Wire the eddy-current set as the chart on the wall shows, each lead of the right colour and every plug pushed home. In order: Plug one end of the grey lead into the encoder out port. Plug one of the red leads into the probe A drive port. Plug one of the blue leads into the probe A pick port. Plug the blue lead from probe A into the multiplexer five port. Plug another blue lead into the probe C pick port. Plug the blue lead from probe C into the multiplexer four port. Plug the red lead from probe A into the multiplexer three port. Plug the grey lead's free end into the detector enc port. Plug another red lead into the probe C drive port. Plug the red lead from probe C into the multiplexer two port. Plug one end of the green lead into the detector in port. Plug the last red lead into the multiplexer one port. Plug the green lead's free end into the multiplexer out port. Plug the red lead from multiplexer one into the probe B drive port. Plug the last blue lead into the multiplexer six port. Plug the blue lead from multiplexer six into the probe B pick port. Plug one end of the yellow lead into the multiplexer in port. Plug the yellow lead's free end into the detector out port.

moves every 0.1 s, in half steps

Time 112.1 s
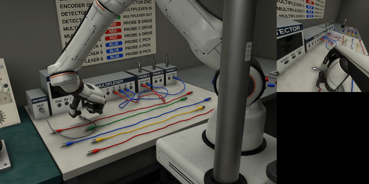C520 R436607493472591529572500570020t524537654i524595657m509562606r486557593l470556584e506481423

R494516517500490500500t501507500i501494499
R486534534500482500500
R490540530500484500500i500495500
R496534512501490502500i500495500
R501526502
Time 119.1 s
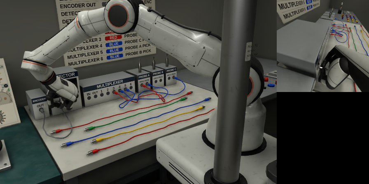C520 R404607512463589528585521548000t523552654i526578657m509564589r486561580l468559573e489506436

hold
Rt505514494i503486492l501500500
Rt502505498i501495497l501500500
R499494503t500499500i500501500l500500501
R500494500t500498500l499500500
Rt500497500i500502500
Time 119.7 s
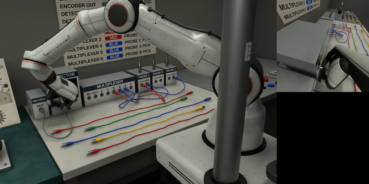C520 R404607512462588528585521548000t523551654i526579658m509564589r486561580l468559573e490505436

R505492496t500497500i500502500
R510484494500502500500t500494500i499507500m500499503r500499502l501499502
R526468489500504500500t501490501i498512499m500499508l502498504
R544458486499506498500t501486501i498516499m500497510r500497509l502497508
R571460499498510496500m500499510r500498506l501499505
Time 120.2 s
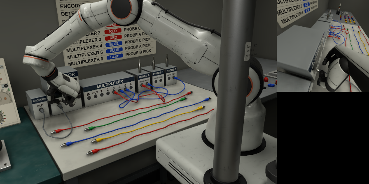C520 R409601510463588529586521546016t523540655i524592657m509562596r486559583l469557577e493498434

R592476514498514496500t500496500m499500508l500501504
R600488524500516496500r500500503l501500502
R600494529500518494500m500501503l501500502
R601496530500518494500r500500503l501500502
R602498532500518494500m500500501r500500503l500499502
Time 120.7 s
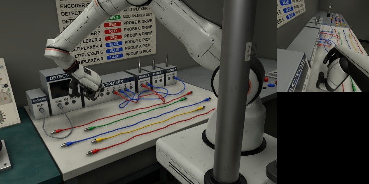C520 R435598517471590533593518533023t523535655i524598657m509562605r486558590l469557582e504487436

R601498530500520494500r500500503
R602498532500520494500r500500503
R602498532500518494500l501499501
R599498531500518494500
R601498530500520494500
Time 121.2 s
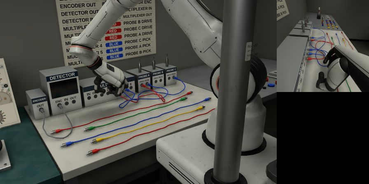C520 R463598526480591537597514517023t523536655i524598657m509562605r486558594l470555584e514481440

R598498529500518494500
R599500531500518494500
R599500531500518494500
R601500530500520494500
R599500531500518496500
